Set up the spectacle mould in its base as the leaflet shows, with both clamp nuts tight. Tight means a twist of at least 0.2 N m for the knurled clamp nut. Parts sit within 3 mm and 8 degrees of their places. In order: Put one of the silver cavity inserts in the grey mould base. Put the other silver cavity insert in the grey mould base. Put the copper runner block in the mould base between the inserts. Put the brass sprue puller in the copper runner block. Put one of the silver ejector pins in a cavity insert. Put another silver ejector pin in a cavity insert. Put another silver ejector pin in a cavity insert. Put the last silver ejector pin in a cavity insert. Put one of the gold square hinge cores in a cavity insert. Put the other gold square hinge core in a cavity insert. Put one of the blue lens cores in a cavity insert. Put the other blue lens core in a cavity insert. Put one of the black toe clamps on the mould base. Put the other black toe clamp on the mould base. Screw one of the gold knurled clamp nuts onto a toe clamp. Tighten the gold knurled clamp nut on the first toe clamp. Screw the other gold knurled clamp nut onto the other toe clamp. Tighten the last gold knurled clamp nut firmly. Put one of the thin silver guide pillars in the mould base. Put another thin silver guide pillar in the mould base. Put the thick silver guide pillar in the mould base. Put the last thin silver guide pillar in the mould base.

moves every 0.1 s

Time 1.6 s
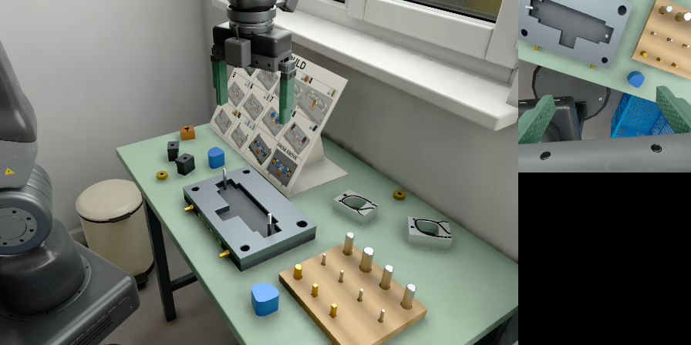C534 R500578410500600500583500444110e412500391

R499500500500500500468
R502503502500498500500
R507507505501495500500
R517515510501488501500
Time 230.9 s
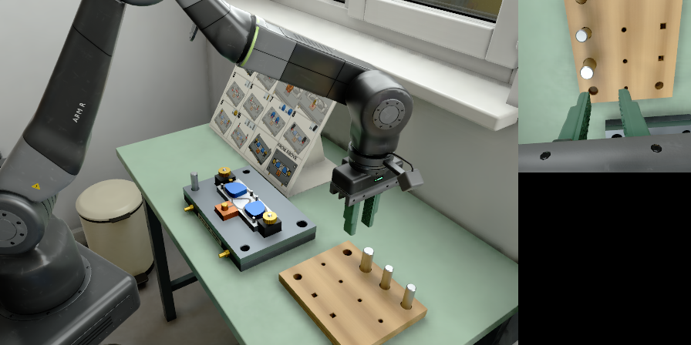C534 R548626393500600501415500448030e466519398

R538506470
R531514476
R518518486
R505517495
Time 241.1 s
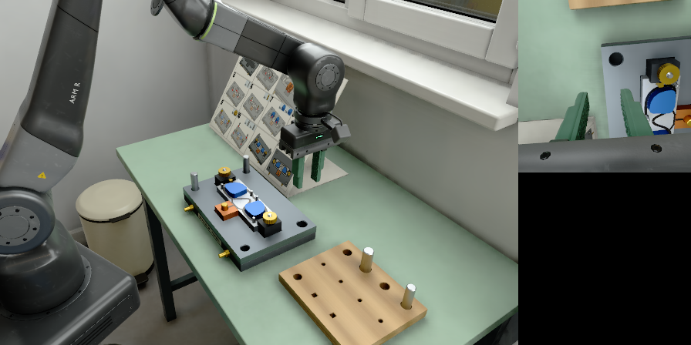C534 R528626428499600501415499448034e454514412

R530498458499500499500
R531498458
R531498458
R530498458500500499500
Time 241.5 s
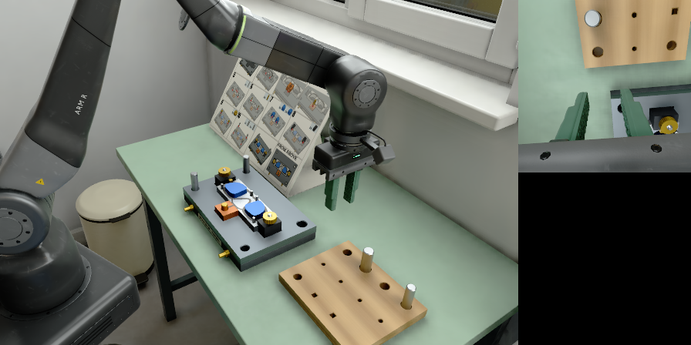C534 R542626410499600500415499448034e462518405

R529499459
R526506464
R521515472
R511519484
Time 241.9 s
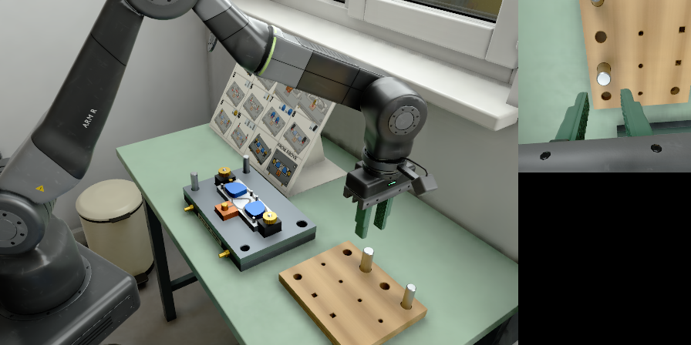C534 R552630396500600500415500448034e472524399

R503516495
R498509500
hold
hold
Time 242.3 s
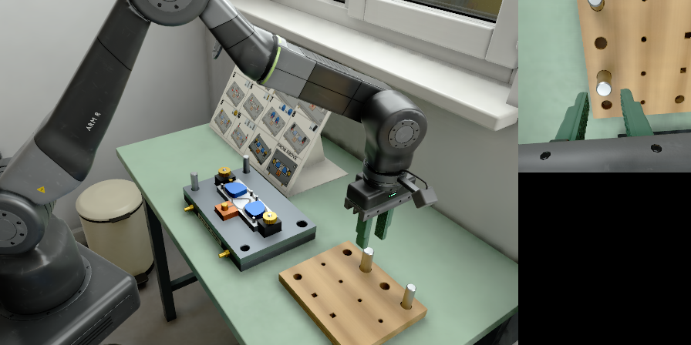C534 R552634395500600500415500448034e474525399

hold
hold
hold
R499499501
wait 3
R498505500
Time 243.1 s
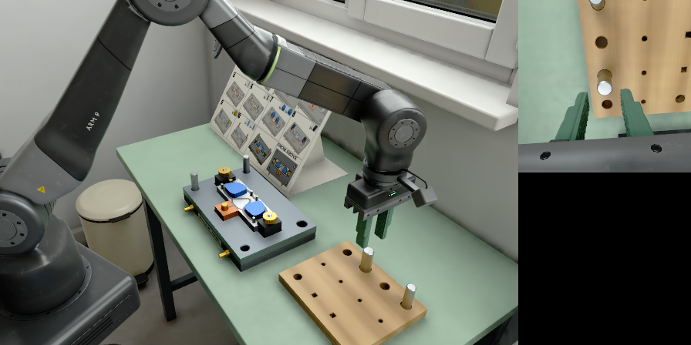C534 R553634396500600500415500448034e474525399

R498513500
R499521500
R499525500
R499519500
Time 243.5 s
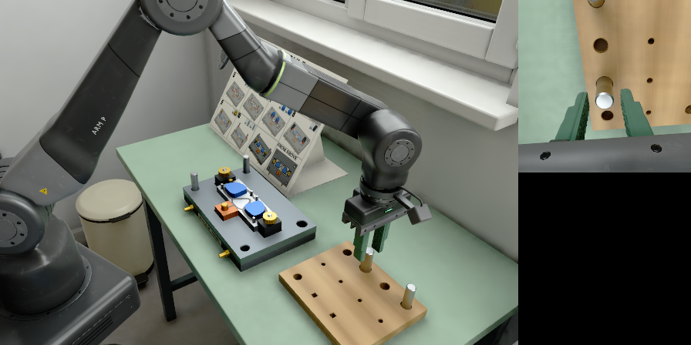C534 R552642396500600500415500448034e477529400

R499511500
hold
hold
R499499499500501500466
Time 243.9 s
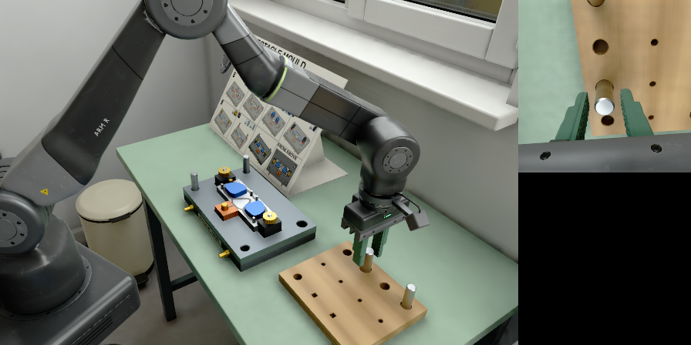C534 R552645396500600500415500448034e479530400

hold
hold
hold
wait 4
R499492500
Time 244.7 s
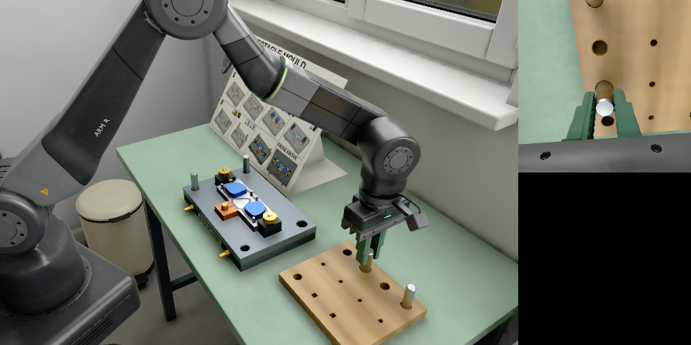C534 R552645395500600500414500448019e479530400

R498484500
R498473501
R495467504
R483472516
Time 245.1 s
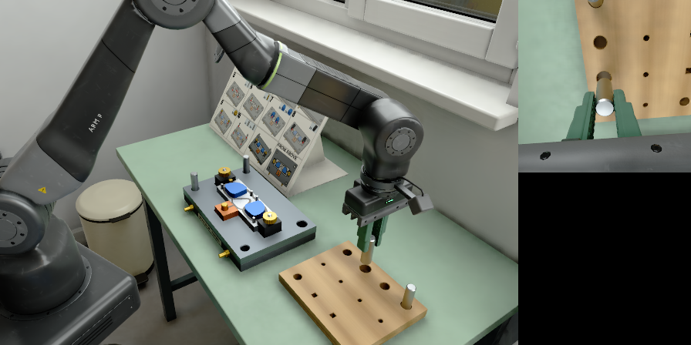C534 R552637396500600500414500448019e474526400

R470482529
R463489536
R462491536
R462491536
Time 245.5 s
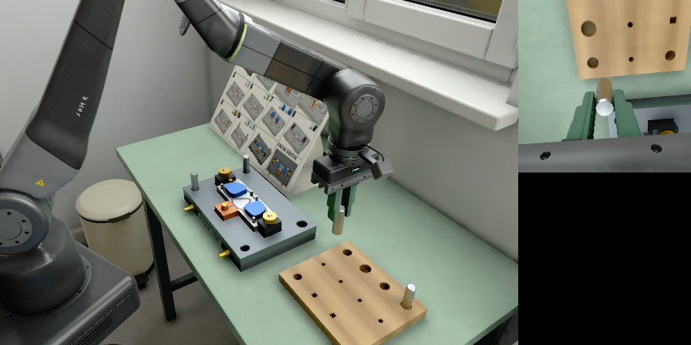C534 R538630410500600500414500448019e462518405

R463493536
R468502531
R475512524
R486517513
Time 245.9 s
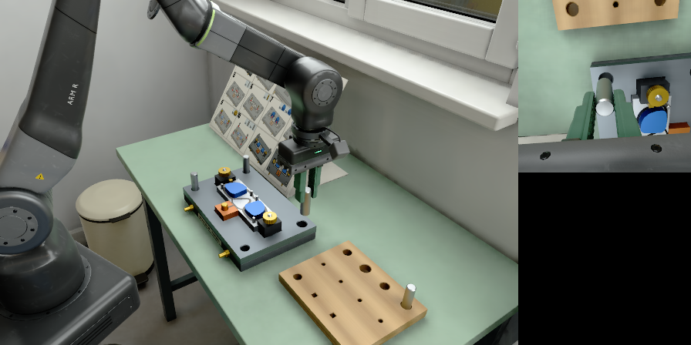C534 R525631423500600500414500448019e454514410

R494516505
R498509500
R499502500
hold
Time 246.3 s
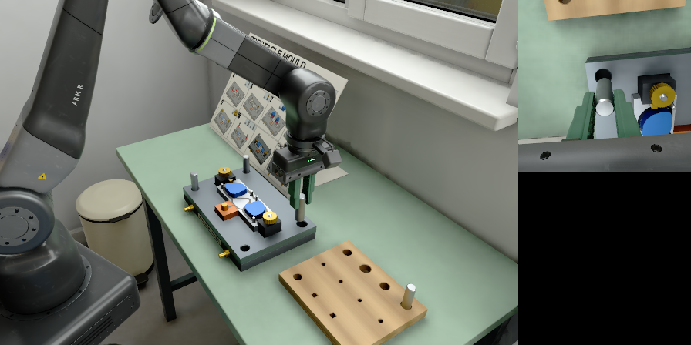C534 R524636424500600500414500448019e456515412

hold
R501500497500499500500
R502502495
R502503495
